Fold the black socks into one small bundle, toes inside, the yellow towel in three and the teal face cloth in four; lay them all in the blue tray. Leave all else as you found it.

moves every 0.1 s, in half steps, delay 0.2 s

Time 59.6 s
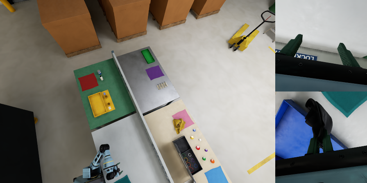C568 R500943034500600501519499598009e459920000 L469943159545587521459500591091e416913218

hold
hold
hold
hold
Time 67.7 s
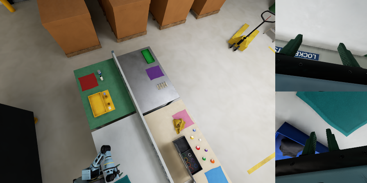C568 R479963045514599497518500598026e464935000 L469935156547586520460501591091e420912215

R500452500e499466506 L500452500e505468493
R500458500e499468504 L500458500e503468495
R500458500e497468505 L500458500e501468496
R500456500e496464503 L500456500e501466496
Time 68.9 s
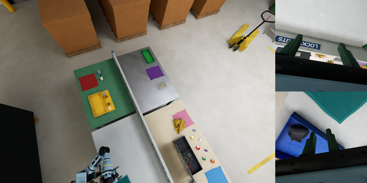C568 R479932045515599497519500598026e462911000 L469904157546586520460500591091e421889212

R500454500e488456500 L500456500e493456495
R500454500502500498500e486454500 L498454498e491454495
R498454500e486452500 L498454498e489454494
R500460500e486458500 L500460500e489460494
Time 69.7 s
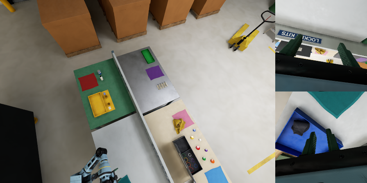C568 R479913045516599498519499598026e457892000 L468885156547586520460501591091e417871210

R502490500498498502500e480476501 L504490501e485480495
R502498500e490492504 L504500501500500502500e493496495
R502506500500500502500 L504508501
hold
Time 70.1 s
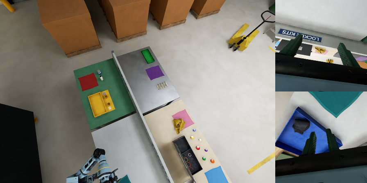C568 R480909045514599497518500598026e452884000 L469880157546586520459500591091e413864209

R500494500
hold
hold
B500501501
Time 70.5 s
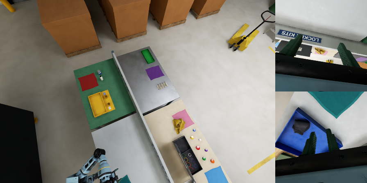C568 R480910045514599498519500598026e452885000 L470882157546587520460500591091e414865208

B500502504
B501504507
B501507511
B502509515
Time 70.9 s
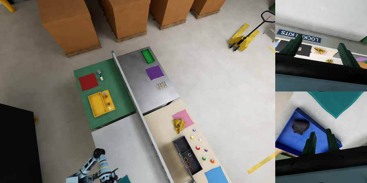C568 R480910046514599498518500598026e452885000 L469881157546587521459500591091e413865209

B502511519
B502514523
B502516526
B503518530
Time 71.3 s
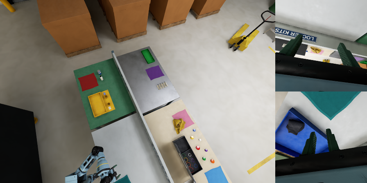C568 R481910055514599498514500599026e457885000 L466881166545586523455500589091e407865215

B503519533
B503521536
B503523539
B503525543
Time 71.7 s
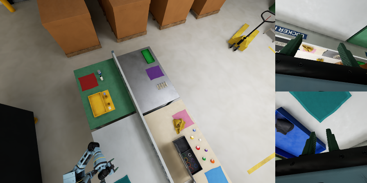C568 R483910076514599500504500600026e465885003 L457881184542586527446500584091e395865226

B504527546
B504529548
B504531550
B504532553
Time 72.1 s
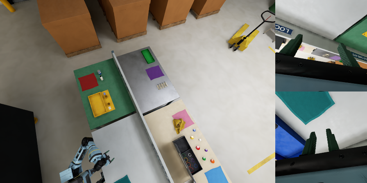C568 R483910103514599502490500600026e474885027 L442881207538586532435500576091e376865239

B504533556
B504534558
B505535559
B505536561
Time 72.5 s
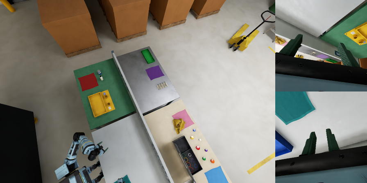C568 R478910132514599504476500597026e481885059 L423881229533586538425500566091e350865253

B504538563
B504539565
B505539566
B505539566
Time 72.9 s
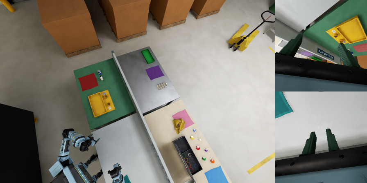C568 R464910172512599506456500590026e482885097 L390881256525586544413500549091e318865263

B505540567
B504540568
B504541568
B505541568
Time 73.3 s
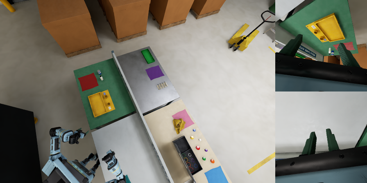C568 R446910204511599508441500581026e475885137 L358881272517586547406500533091e281865267

B505541568
B505540568
B504540567
B504539566
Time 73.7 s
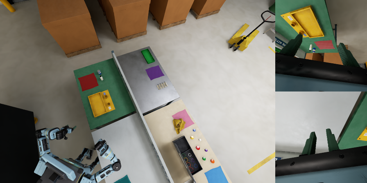C568 R413910239509599511424500565026e460885177 L311881285505586550401500510091e243865263

B505539566
B505538565
B505538563
B504537561
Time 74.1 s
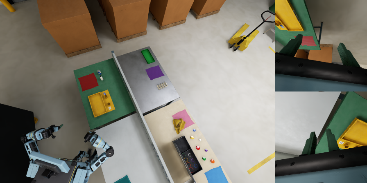C568 R379909262507599512412500548026e438885211 L270881287495586550401500490091e208865252

B504536560
B504534558
B504533556
B504532554
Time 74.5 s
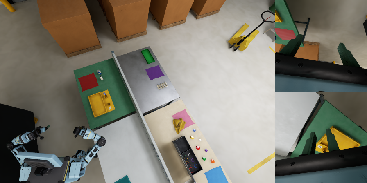C568 R344909278504599513405500531026e411885239 L233881282486586548404500471091e178865235

B504531551
B504529548
B504527546
B504525543
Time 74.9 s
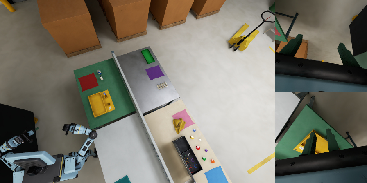C568 R312910286502599514401500515026e384885258 L202881271478586545410500456091e154865216

B503523540
B503522537
B503520534
B503518530
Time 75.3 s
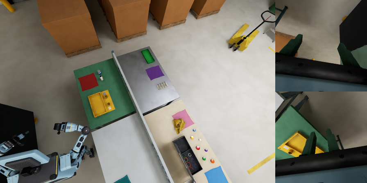C568 R289910288500599514400500504026e360885270 L181881261473586542416500446091e138865198

B502516526
B502514523
B502511520
B502509516
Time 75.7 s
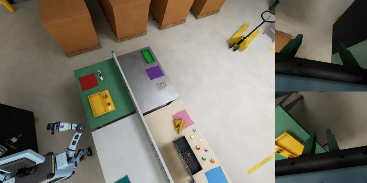C568 R268910288499599514400500493026e342885277 L163881250469586539422500438091e128865184

B501507512
B501505508
B501503505
hold
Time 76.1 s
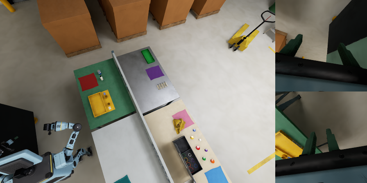C568 R259909287498599514401500489026e332885280 L156881245467586538425500434091e123865176

B503500500
B507500499
B512500500
B516500500
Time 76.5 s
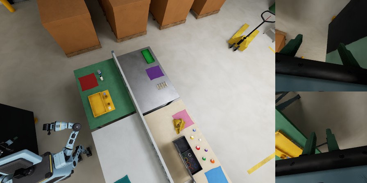C568 R258909287498599514401500488026e330885281 L155881244467586538425500434091e122865175

B520500500
B524500500
B528500500
B531500500
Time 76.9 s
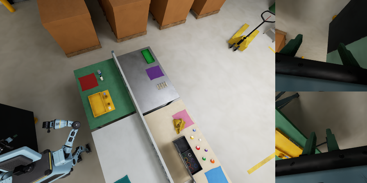C568 R255909294498599514401500488026e328885287 L152881251467586538425500434091e119865181

B535500500
B539500501
B542500501
B545500500
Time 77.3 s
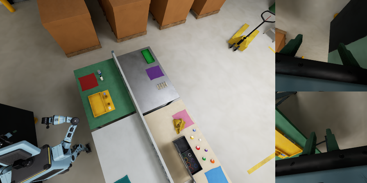C568 R248909307498599514401500488026e322885299 L145881264467586538425500434091e113865193

B548500500
B552500500
B555500500
B558500500
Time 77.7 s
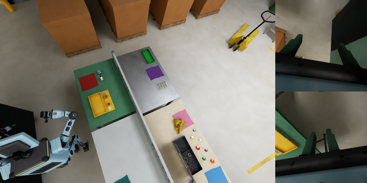C568 R239909325498599514401500488026e313885316 L136881282467586538425500434091e105865211

B560500501
L500500500 B562500501
B564500500
B567500500
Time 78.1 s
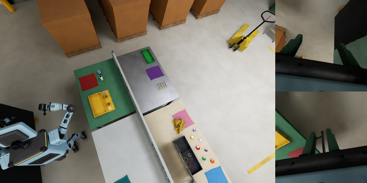C568 R227909348498599514401500488026e301885339 L124881305467586538425500434091e093865233

B569500500
B570500501
B571500501
B573500500
